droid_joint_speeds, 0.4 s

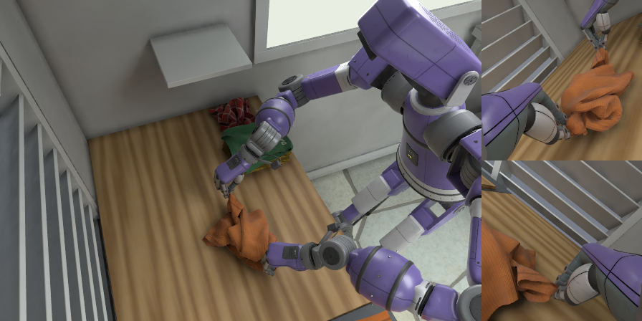R joints 62 42 -45 111 22 -71 45, 562 -160 877, 16 1 -99, 98 9 17, 0, tips 14 42 124, 23 53 126, 5 42 122, -13 47 122. L joints 100 54 -97 114 37 -37 50, 522 103 870, 15 -10 -98, -81 56 -19, 0, tips 16 -41 125, 22 -55 127, 4 -48 124, -13 -47 122. Torso joints 424. Base. Camera 752 442 1823, -23 -58 -78, -93 37 0

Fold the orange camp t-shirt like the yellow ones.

[-0.03, 0.13, 0.15, 0.34, -0.14, 0.01, 0.09, 1.00, 0.000, 0.000, 0.000, 0.000, 0.000, 0.000, 0.000, 0.000, 0.000, 0.000, 0.000, 0.000, 0.10, 0.23, 0.18, 0.15, 0.05, 0.03, 0.01, 1.00, 0.000, 0.000, 0.000, 0.000, 0.000, 0.000, 0.000, 0.000, 0.000, 0.000, 0.000, 0.000, 0.000, 0.000, 0.000, 0.000]
